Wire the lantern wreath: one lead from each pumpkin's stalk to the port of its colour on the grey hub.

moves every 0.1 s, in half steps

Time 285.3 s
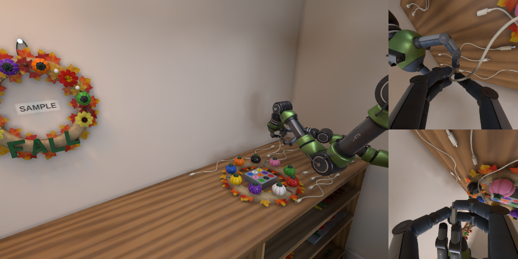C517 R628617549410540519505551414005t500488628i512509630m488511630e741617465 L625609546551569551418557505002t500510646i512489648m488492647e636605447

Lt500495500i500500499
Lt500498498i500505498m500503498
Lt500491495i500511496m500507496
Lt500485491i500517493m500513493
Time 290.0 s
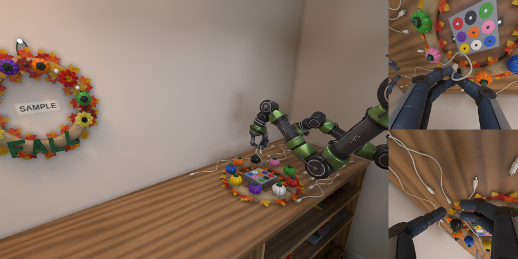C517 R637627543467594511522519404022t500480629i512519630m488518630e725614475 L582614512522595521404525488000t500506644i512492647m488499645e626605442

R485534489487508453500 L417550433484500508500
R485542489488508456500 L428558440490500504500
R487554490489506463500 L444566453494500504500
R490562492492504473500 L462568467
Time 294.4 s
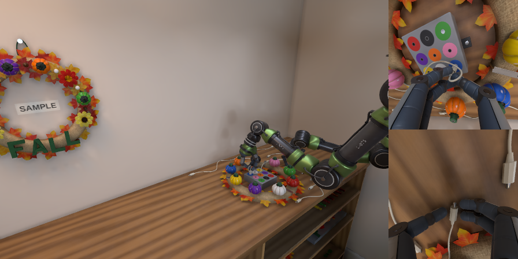C517 R636657530499600503515504401021t500481629i512519630m488519630e717612473 L568637500517598514403519486000t500504643i512491647m488501644e627609432

Rm500501501
Ri500501501 Li500523488m500514492
Rt500497502
R503506497500500500500
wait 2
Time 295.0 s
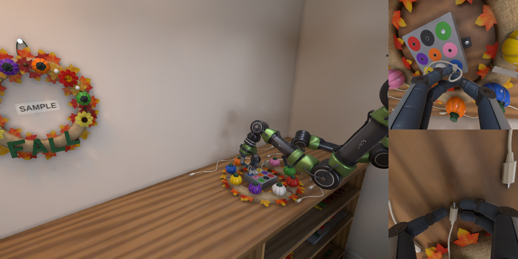C517 R636657530499600504515504401021t500481629i512519630m488519630e717612473 L568637500517598514403519486000t500504643i512491647m488501644e627609432

Rt500502502i500497501m500497501 Lt500479488m500513493
R503506499t500504501i500496501m500496501 Lt500488493i500515492m500505496
Ri500495500m500495500 Lt500506500i500499497m500488501
Rt500505500i500495500m500495500 Lt500518502i500488499m500478503
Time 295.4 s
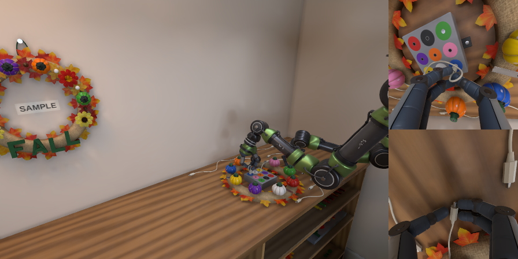C517 R636657530499600504515504401015t500484629i512515631m488515631e717612473 L568637500517597514403519486000t500505643i512491647m488499644e627609432

Rt500505500i500495500m500495500 Lt500520503i500485500m500478503
Ri500495500m500495500 Lt500516502i500486501m500485502
Rt500499500i500500501m500495500 Lt500507501i500494501
Rt500503498i500498498m500498498 Lt500501500
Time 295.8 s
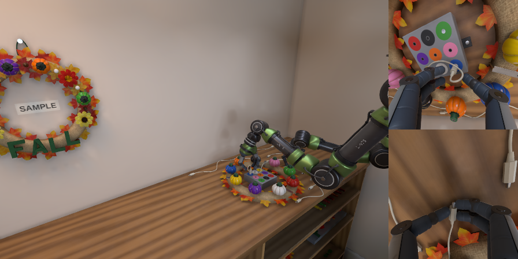C517 R636657530499600504515504401008t500486629i512511631m488511631e717612473 L568637500517597514403519486031t500525645i512476647m488478647e627609432

Rt500507496i500495497m500496497
Rt500511494i500493496m500494496 Li500501500
hold
hold
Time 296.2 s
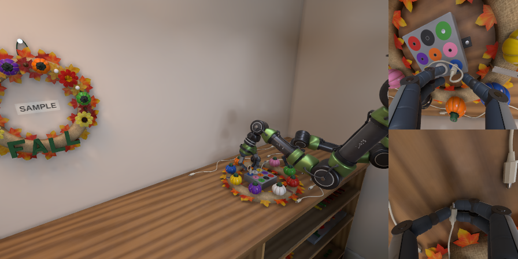C517 R636658530499600504515504401006t500488628i512511629m488511629e717612473 L568637500517597514403519486030t500524645i512477647m488477647e627609432

Rm500493497
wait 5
R497474501501500503500
R491444505504500506500 L503494499
R479416515510502517500 L505470504
R470408520517502527500 L507444509
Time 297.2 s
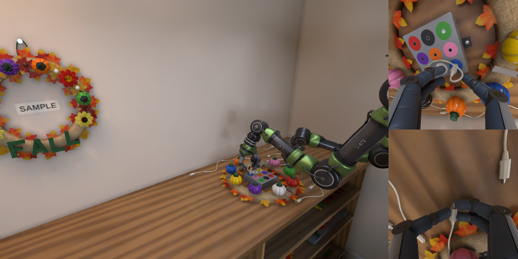C517 R634652531496600505515506401005t500488627i512511629m488511630e717612474 L568636500517597514403519486030t500524645i512477647m488477647e627609432

R464412524522504535500 L514418523501502498500
R461420527524504540500 L521406537503504497500
R461428527525504543500 L529402555510508491500
R461436527527504544500 L534404568517512485500
